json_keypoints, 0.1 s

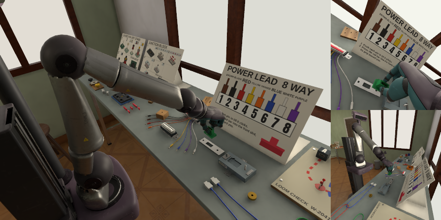R 512 -19 122, 9 6 -99, 100 -1 9, 4, tips 15 31 124, 16 55 126, 7 45 63, -10 42 56, -22 42 51. Base. Camera 70 -522 650, 38 75 -53, 85 -51 -12
{"arm": {"points": [501.7, -25.9, 241.3, 500.3, -18.4, 120.9, 524.1, -18.7, 123.0], "thumb": [15.2, 31.5, 124.3], "index": [16.1, 55.3, 125.9], "middle": [6.8, 45.4, 62.9], "ring": [-10.0, 42.1, 56.3], "little": [-21.8, 41.5, 50.8]}, "base": [0.0, 0.0, 0.000]}

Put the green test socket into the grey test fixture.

{"arm": {"points": [507.6, -94.6, 229.4, 511.0, -86.8, 109.3, 530.8, -86.2, 111.6], "thumb": [16.1, 43.4, 120.7], "index": [18.0, 43.9, 120.9], "middle": [6.8, 44.5, 63.6], "ring": [-10.4, 41.6, 56.9], "little": [-21.1, 40.7, 51.5]}, "base": [-0.1, -0.1, 0.000]}
